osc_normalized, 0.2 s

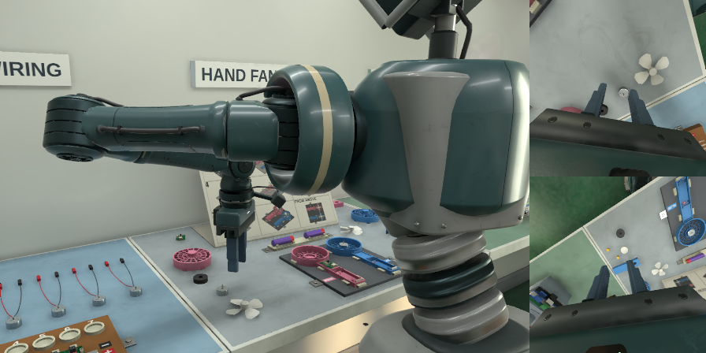R 379 -331 231, 0 1 -100, 0 100 1, 32. L 286 248 68, 0 0 -100, -84 54 0, 40. Base. Camera -486 440 417, 93 -30 -21, -31 -95 1

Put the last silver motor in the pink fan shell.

[0.000, 0.000, 0.000, 0.000, 0.000, 0.000, 0.42, -0.015, 0.124, -0.025, 0.003, -0.008, 0.055, 0.27, 0.000, 0.000, 0.000]
